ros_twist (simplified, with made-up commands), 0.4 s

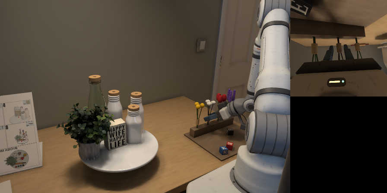R 474 -233 86, 78 27 -57, -32 95 0, 34. Base. Camera -209 559 591, 79 -49 -37, -53 -85 0

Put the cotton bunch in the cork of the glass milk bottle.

twist: {linear: {x: 0.000, y: 0.000, z: 0.000}, angular: {x: 0.01, y: -0.01, z: 0.00}}
gripper: {position: 0.008}
cmd_vel: {linear: {x: 0.000, y: 0.000}, angular: {z: 0.000}}
